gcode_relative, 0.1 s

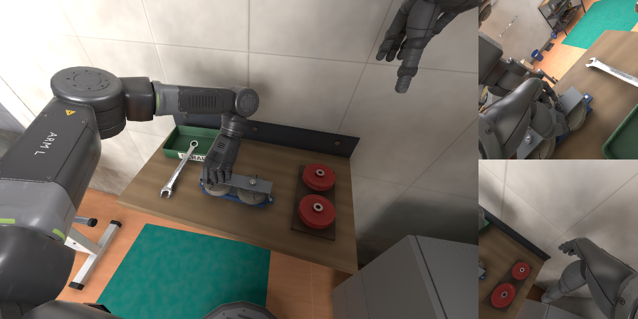R 473 -161 1264, 0 0 -100, 100 0 0, 96, tips 15 -12 123, 21 106 124, 4 106 125, -13 107 122, -28 104 102. L 427 154 942, -1 0 -100, 96 -29 -1, 15, tips 17 -26 107, 17 -68 108, 7 -43 75, -10 -40 66, -22 -39 60. Base. Head 14 46. Camera 82 -3 1415, 66 18 -73, 24 -97 -2

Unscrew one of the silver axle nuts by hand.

T2 G91 G1 X-0.3 Y0.3 Z-0.2
